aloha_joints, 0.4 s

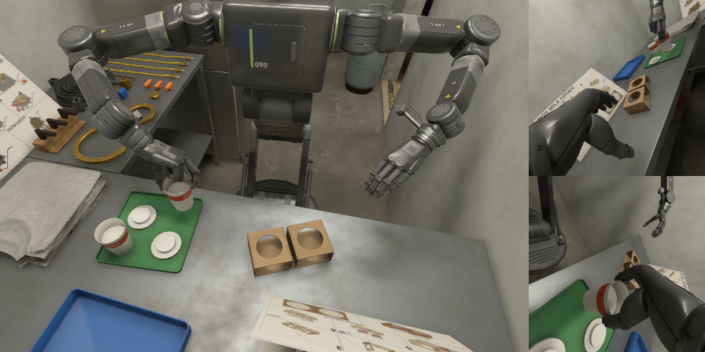R joints 72 71 -82 113 112 -53 -82, 391 -222 139, 33 9 -94, -27 96 0, 69, tips 16 7 125, 24 95 127, 6 87 125, -10 41 58, -22 41 52. L joints 105 107 -126 127 -57 24 122, 328 308 154, 29 -28 -91, -65 65 -41, 89, tips 15 5 124, 21 -99 125, 4 -99 125, -13 -99 122, -27 -96 106. Torso joints 342. Base. Camera 851 85 763, -64 -10 -76, -15 99 0
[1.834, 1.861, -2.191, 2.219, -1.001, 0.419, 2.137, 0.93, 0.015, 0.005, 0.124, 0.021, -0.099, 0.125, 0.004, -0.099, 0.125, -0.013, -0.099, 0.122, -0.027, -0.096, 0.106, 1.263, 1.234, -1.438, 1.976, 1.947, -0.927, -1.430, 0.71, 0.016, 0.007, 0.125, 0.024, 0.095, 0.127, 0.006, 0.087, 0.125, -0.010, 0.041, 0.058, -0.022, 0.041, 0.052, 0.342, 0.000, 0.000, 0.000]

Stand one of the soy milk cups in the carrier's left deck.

[1.834, 1.861, -2.189, 2.219, -1.001, 0.420, 2.138, 0.93, 0.015, 0.005, 0.124, 0.021, -0.099, 0.125, 0.004, -0.098, 0.125, -0.012, -0.100, 0.122, -0.028, -0.099, 0.105, 1.334, 1.019, -1.461, 2.007, 1.760, -0.885, -1.093, 0.56, 0.015, 0.017, 0.124, 0.024, 0.096, 0.127, 0.006, 0.079, 0.124, -0.010, 0.042, 0.056, -0.022, 0.041, 0.052, 0.341, 0.000, 0.000, 0.000]
